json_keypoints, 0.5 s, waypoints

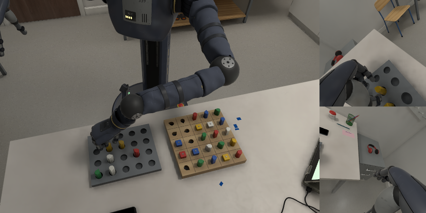R 475 -294 1062, 0 0 -100, 100 0 0, 96, tips 15 -12 123, 21 106 124, 4 106 125, -13 107 122, -28 104 102. L 597 53 807, -1 0 -100, -45 89 0, 19, tips 15 -23 124, 15 -71 125, 6 -44 74, -10 -40 66, -21 -39 59. Camera 944 346 1526, -60 -18 -78, -30 96 1
{"right": {"points": [475.2, -294.2, 1182.0, 417.0, -294.2, 1062.1, 533.0, -294.2, 1062.0], "thumb": [14.9, -12.0, 123.1], "index": [21.1, 105.6, 124.2], "middle": [3.9, 106.3, 125.3], "ring": [-12.5, 106.7, 121.6], "little": [-28.1, 104.4, 102.2]}, "left": {"points": [597.9, 53.3, 927.1, 588.2, 70.8, 807.1, 606.1, 35.6, 807.0], "thumb": [14.9, -22.8, 124.1], "index": [15.4, -70.6, 125.4], "middle": [6.4, -43.8, 73.9], "ring": [-10.2, -40.0, 66.2], "little": [-21.5, -38.9, 59.5]}}

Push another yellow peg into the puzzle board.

{"right": {"points": [475.0, -294.5, 1182.0, 416.8, -294.4, 1062.1, 532.8, -294.5, 1061.9]}, "left": {"points": [596.5, 54.5, 910.5, 589.9, 67.6, 790.4, 604.3, 39.8, 790.6], "thumb": [15.0, -28.5, 124.1], "index": [15.4, -63.8, 125.5], "middle": [6.1, -43.8, 74.3], "ring": [-10.2, -39.9, 66.2], "little": [-21.3, -38.9, 59.9]}}
